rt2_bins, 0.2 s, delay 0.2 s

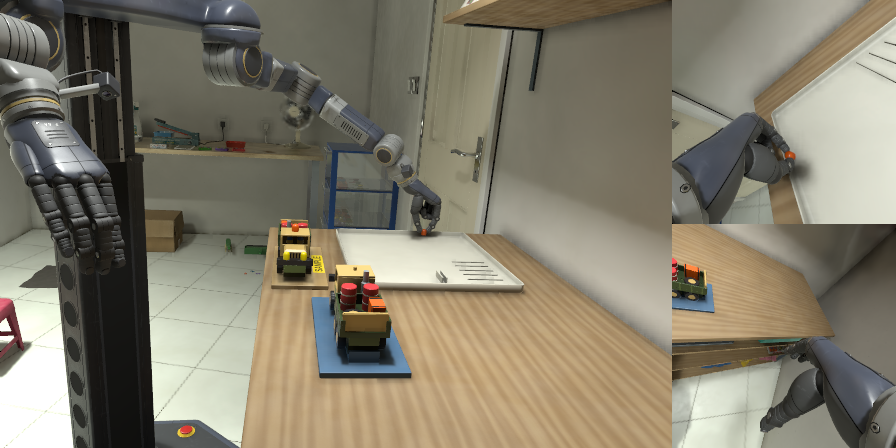R 400 -286 204, 0 0 -100, 100 0 0, 96, tips 15 -12 123, 21 106 124, 4 106 125, -13 107 122, -28 104 102. L 353 656 31, 0 0 -100, -73 -68 0, 0, tips 15 -36 124, 16 -60 125, 6 -44 71, -10 -40 63, -21 -39 57. Base. Camera 928 -538 387, -57 78 -27, 80 60 6

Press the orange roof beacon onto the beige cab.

0 128 128 128 128 128 128 0 128 128 128 128 128 128 128 128 128 128 128 128 128 128 128 150 98 143 128 128 128 255 128 128 128 128 128 128 128 128 127 128 128 127 128 128 127 128 128 128
